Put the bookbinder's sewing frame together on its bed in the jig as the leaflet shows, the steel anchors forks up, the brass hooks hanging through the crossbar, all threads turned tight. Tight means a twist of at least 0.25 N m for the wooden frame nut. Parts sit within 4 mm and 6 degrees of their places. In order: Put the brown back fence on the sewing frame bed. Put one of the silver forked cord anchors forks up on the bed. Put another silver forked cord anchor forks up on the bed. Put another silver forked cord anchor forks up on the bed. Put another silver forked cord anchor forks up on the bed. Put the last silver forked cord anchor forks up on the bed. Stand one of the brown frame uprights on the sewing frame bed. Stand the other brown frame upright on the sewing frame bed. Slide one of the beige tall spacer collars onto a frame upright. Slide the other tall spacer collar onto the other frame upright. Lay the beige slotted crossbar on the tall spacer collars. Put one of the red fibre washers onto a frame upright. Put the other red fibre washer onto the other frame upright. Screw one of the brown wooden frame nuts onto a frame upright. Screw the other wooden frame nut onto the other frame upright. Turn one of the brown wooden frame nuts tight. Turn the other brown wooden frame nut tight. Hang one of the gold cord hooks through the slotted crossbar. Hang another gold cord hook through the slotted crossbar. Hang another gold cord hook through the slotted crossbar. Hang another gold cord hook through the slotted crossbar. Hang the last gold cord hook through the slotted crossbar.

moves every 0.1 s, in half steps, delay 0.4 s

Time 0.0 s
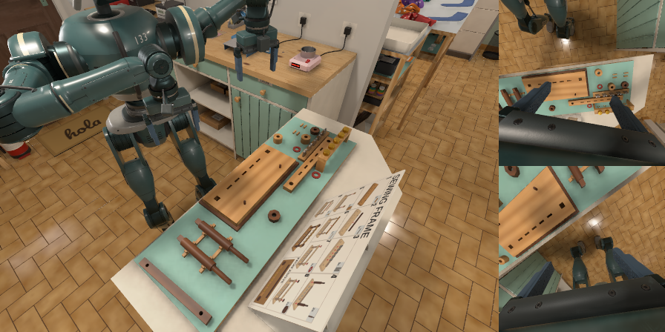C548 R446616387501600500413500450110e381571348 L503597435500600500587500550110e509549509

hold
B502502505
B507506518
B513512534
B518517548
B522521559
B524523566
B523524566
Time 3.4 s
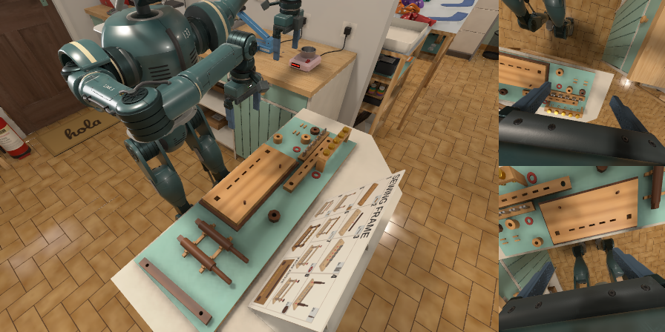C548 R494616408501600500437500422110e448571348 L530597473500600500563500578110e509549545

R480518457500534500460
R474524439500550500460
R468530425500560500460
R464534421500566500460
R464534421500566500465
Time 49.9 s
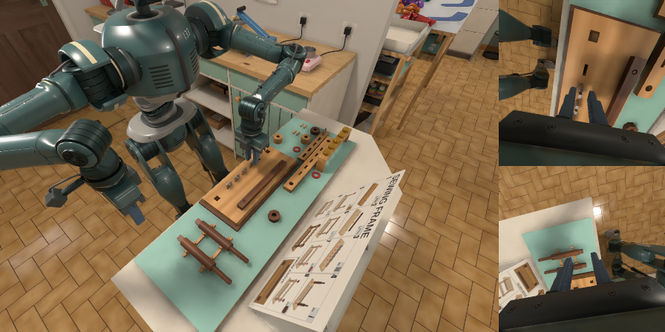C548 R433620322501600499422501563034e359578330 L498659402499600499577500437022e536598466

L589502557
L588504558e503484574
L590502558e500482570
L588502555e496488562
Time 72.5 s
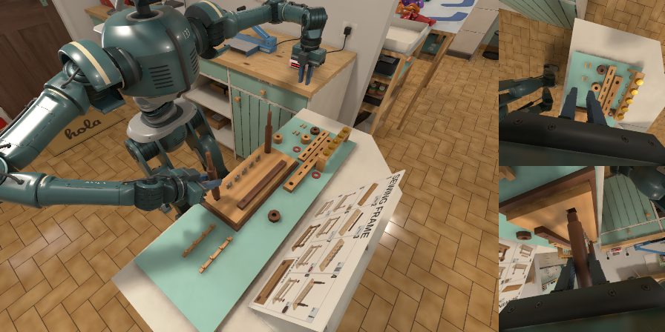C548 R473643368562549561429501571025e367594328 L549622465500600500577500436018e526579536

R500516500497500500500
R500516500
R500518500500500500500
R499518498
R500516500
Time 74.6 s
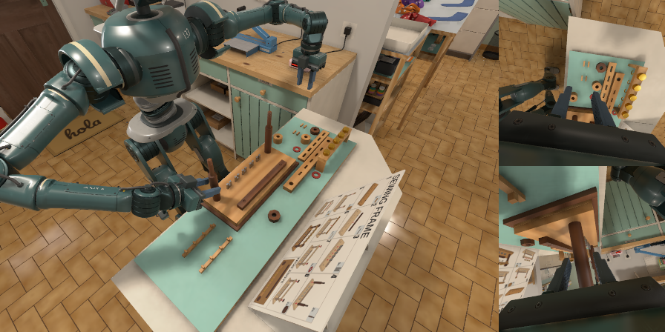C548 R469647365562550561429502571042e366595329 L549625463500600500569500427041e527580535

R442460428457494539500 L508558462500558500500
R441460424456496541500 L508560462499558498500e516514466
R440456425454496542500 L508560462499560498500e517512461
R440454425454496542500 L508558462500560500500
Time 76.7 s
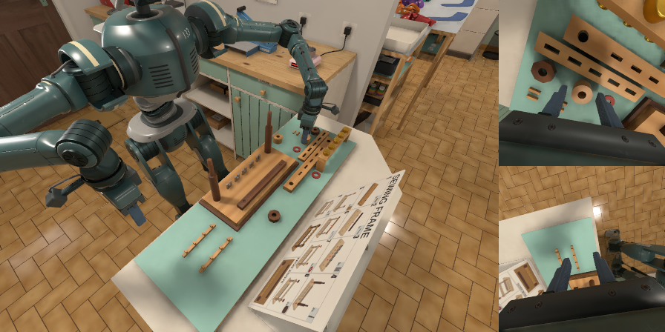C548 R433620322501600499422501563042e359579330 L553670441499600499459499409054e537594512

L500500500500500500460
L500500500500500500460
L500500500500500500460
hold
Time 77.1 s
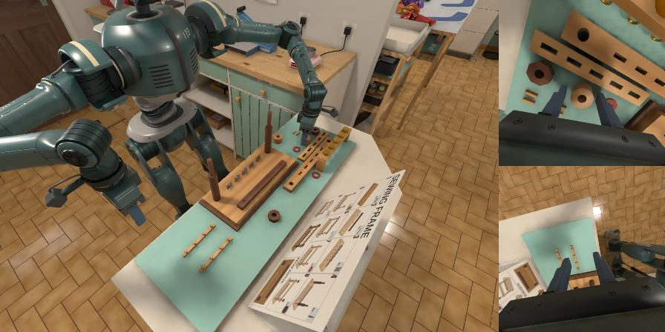C548 R433620322501600499422501563042e359579330 L553672441499600499459499409054e537594511

hold
L500494500
L500480500
L496462495500502500500
L487448490500506500500
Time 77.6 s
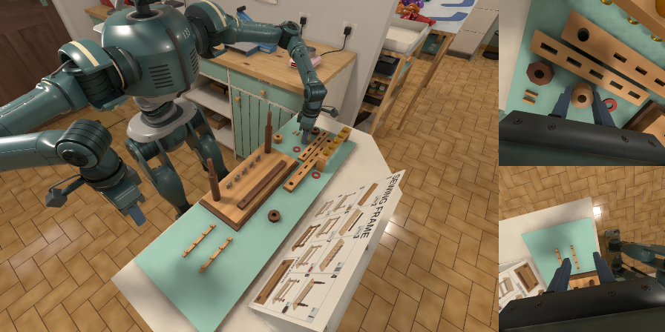C548 R433620322501600499422501563042e359579330 L553672441499600499459499409036e537594511

L474438480500510500500
L461430470501516502500
L454424462501520502500
L453424461500520500500e510474471
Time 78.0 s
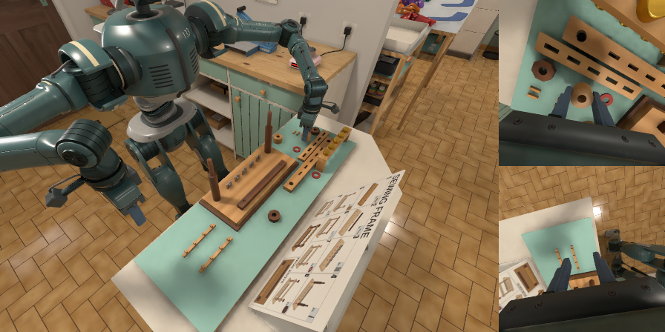C548 R433620322501600499422501563042e359579330 L552666440499600499458499409036e537593512

L451422462500520500500e511470468
L450422463500520500500e510470464
L450424460501518502500
L452424459501518502500
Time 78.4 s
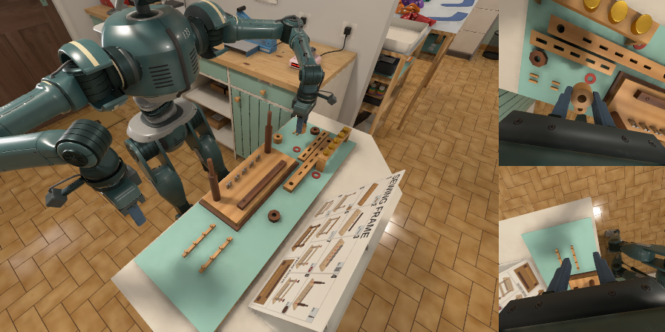C548 R433620322501600499422501563042e359579330 L544650433499600499447499415036e538589510

L450422460500520500500
L451422462500520500500
L452430469500520500500
L454444478500518500500
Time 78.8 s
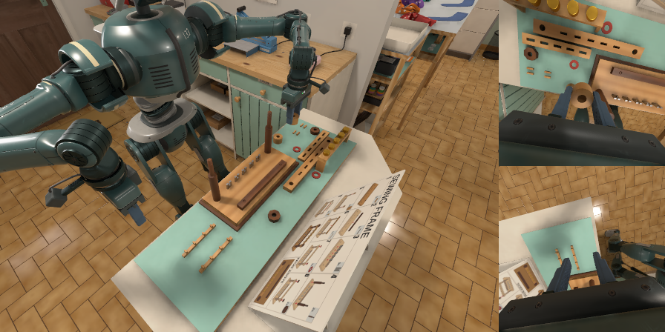C548 R433620322501600499422501563042e359579330 L533633425499600500435499424036e541582502

L452464495500514500500
L453490515501512502500e500486503
L464510519500510503500e500500510
L482522512e501512507
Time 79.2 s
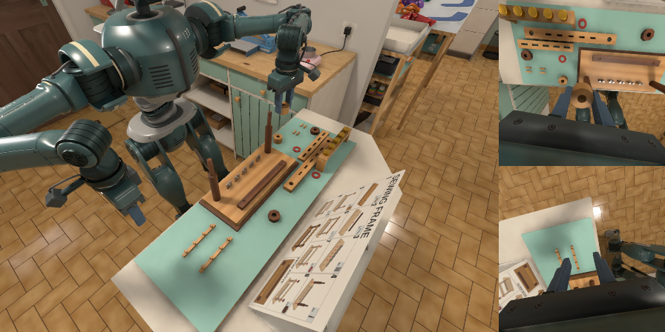C548 R433620322501600499422501563042e359579330 L522617418500600500424500435036e541576491

L494522505500502500500e501510504
L498512501
hold
hold
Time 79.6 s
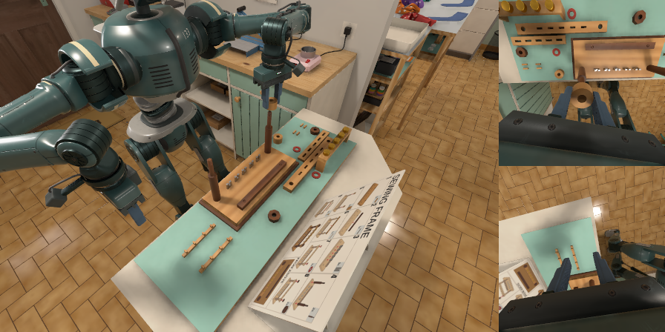C548 R433620322501600499422501563042e359579330 L513616420499600500419499442036e541573489

L502508499
L502516499
L503524500
L501530502
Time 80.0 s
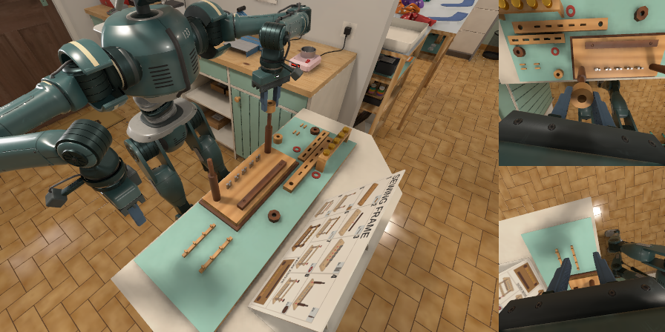C548 R433620322501600499422501563042e359579330 L513618420499600500418499442036e541575489

L500540500
L499548498
L500548500
L500544500
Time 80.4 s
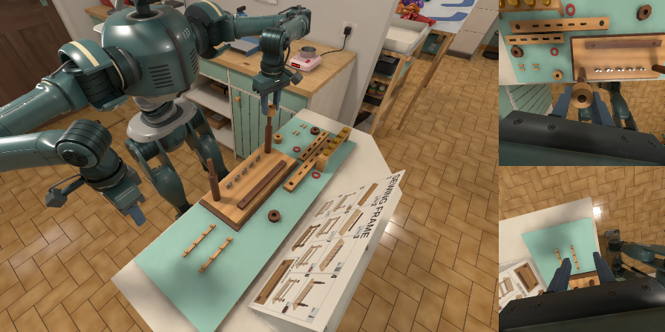C548 R433620322501600500422501563042e359579330 L513622420499600500419499442036e541576490

L500532500
L500520500
L500508500
L500504500
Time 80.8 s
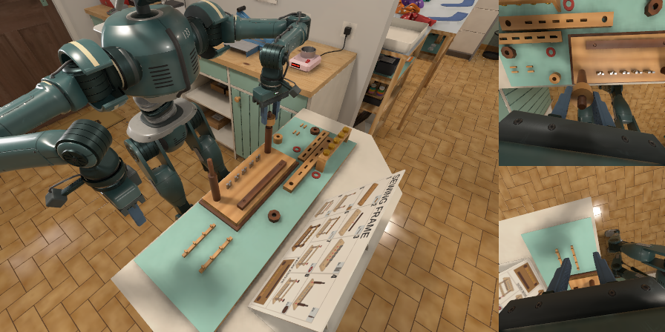C548 R433620322501600500422501563042e359579330 L513632420499600500419499442036e541581490

hold
hold
L500504500500500500514
R500500500
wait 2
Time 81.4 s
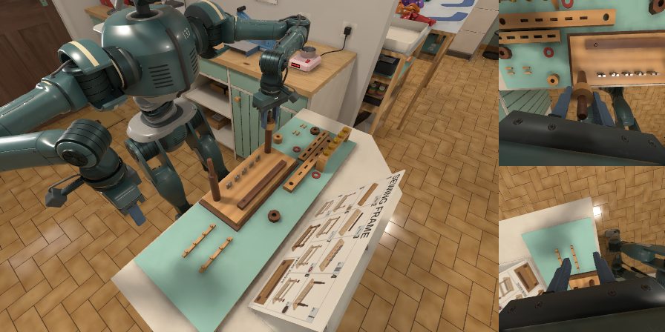C548 R433620322501600499422501563042e359579330 L513635420499600499419499442036e541583490

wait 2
L500492500
L500482500
L500462500
L500440500
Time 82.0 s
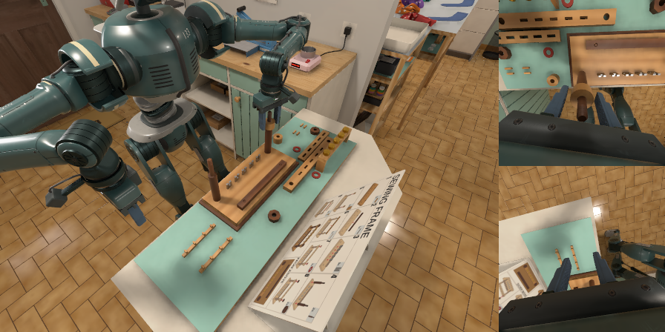C548 R433620322501600500422501563042e359579330 L513636420499600499419499442050e541584491

L501430502500498500504e499458498
L505430506e498458504
L518444522500498500500e498476522
L534470542500494500500
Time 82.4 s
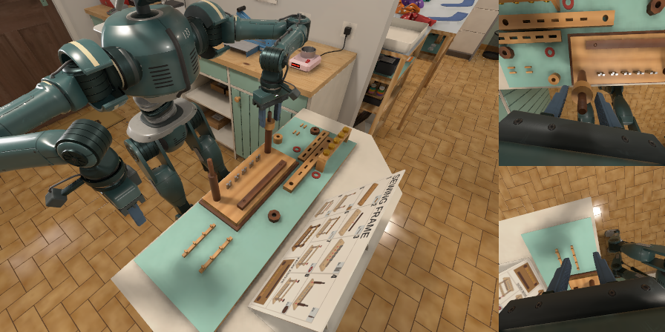C548 R433620322501600499422501563042e359579330 L513631420499600499419499442050e541582490

L545498556500490500500
L549520564501488502500
L538544557501488502500
L521572539500488500500
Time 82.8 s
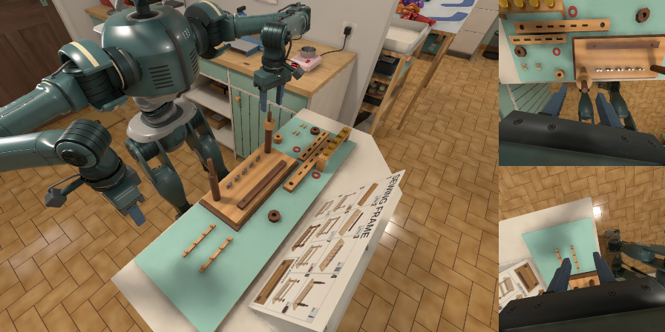C548 R433620322501600500422501563042e359579330 L515617422499600499419499441054e541574493

L507592525502488499500
L502600519502488499500e492532522
L500600516500488500500e492530519
L498600517499488498500e492530519
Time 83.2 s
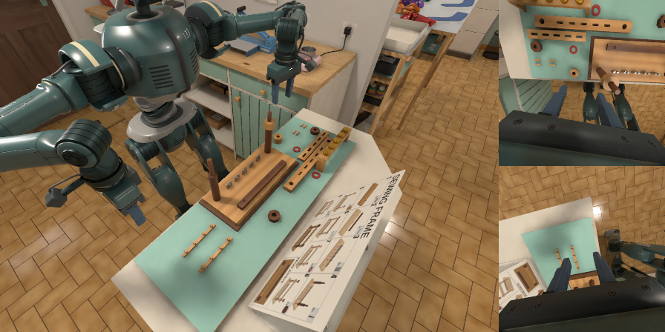C548 R433620322501600500422501563042e359579330 L525621435499600499425499434054e539578509

L498594514499490498500
L499586511500492500500
L499568508500494500500
L498548504
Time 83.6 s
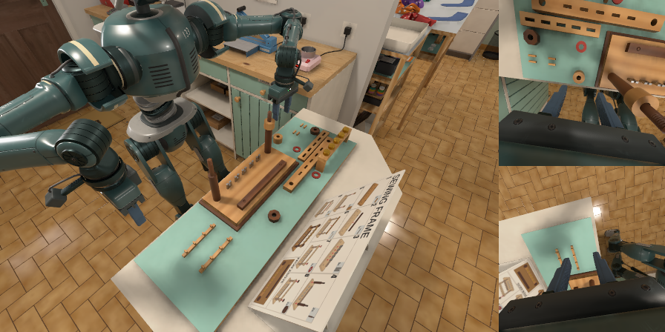C548 R433620322501600500422501563042e359579330 L525642440499600500431499427054e537585514

L500528500
hold
hold
hold
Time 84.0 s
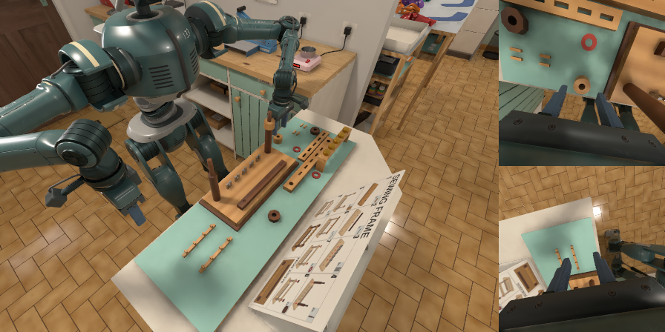C548 R433620322501600499422501563042e359579330 L525661442499600500436499423054e536592516

hold
L498516501500498500500
L497532500
L497534500
L502528499
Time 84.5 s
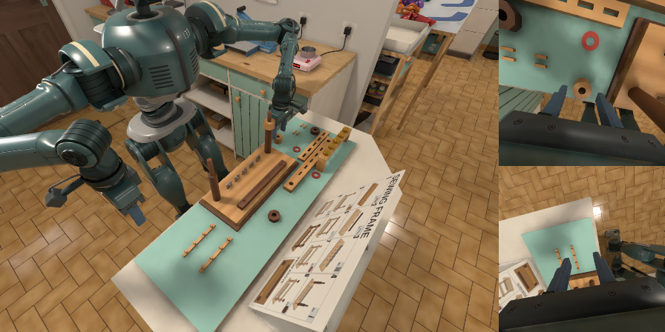C548 R433620322501600499422501563042e359579330 L525665442499600499436499423054e536593516

L500518500
L500506500499500498500
L500500500
L500498500500500500460
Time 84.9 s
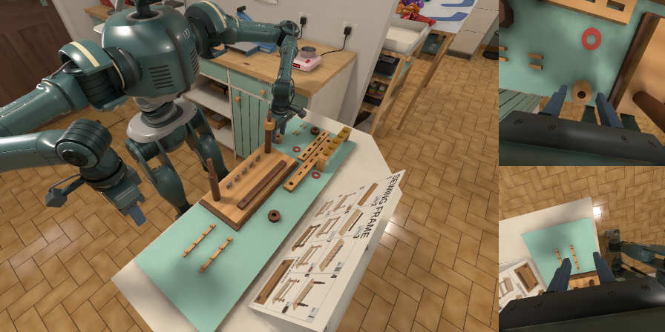C548 R433620322501600499422501563042e359579330 L524670442499600499437499423054e536595515

L500500500500500500460
L500500500500500500460
L500500500500500500460
L500500500500500500490
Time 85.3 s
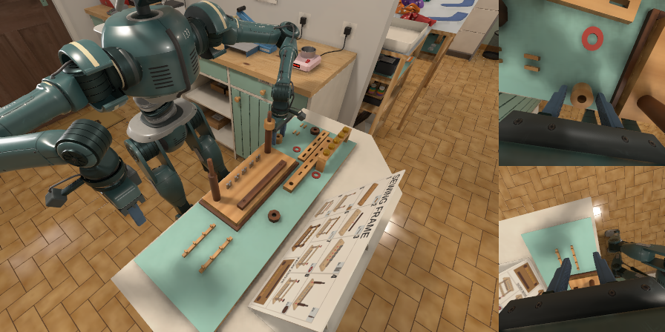C548 R433620322501600499422501563042e359579330 L525672442500600499437499422054e536596515

L500500500500500500490
L500498500500500500490
L500486500
L500472500
